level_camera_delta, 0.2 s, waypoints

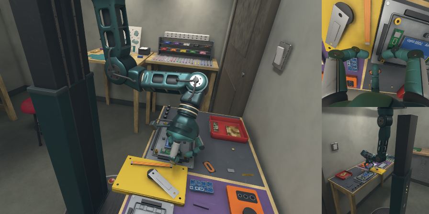R 87 421 437, 0 100 -1, 48 1 88, 35, tips 0 -25 136, 22 13 136, -23 13 137. Base. Camera 1305, 3 48 88, 100 -6 0

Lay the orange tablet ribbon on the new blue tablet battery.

R501500482500518500501t500500500i500500500m500500500 B500500500
